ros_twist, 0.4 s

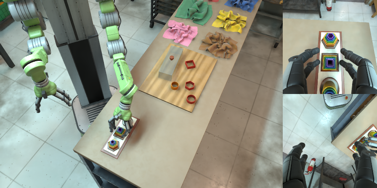R 469 -211 273, 11 0 -99, 15 99 1, 126, tips 18 -74 147, 18 74 147, -18 74 147, -18 -74 147. L 618 48 68, 36 -41 -84, -75 -66 0, 54, tips 18 35 147, 18 -35 147, -18 -35 146, -18 35 147. Base. Camera 1213 -29 1237, -54 19 -82, 37 93 -2

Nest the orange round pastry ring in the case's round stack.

right_twist: {linear: {x: 0.000, y: 0.000, z: 0.000}, angular: {x: 0.00, y: 0.00, z: 0.00}}
right_gripper: {position: 0.126}
right_thumb: {thumb_x: 0.000, thumb_y: 0.000, thumb_z: 0.000}
right_index: {index_x: 0.000, index_y: 0.000, index_z: 0.000}
right_middle: {middle_x: 0.000, middle_y: 0.000, middle_z: 0.000}
right_ring: {ring_x: 0.000, ring_y: 0.000, ring_z: 0.000}
left_twist: {linear: {x: -0.061, y: 0.147, z: 0.084}, angular: {x: 0.00, y: 0.00, z: 0.23}}
left_gripper: {position: 0.054}
left_thumb: {thumb_x: 0.000, thumb_y: 0.000, thumb_z: 0.000}
left_index: {index_x: 0.000, index_y: 0.000, index_z: 0.000}
left_middle: {middle_x: 0.000, middle_y: 0.000, middle_z: 0.000}
left_ring: {ring_x: 0.000, ring_y: 0.000, ring_z: 0.000}
cmd_vel: {linear: {x: 0.000, y: 0.000}, angular: {z: 0.000}}
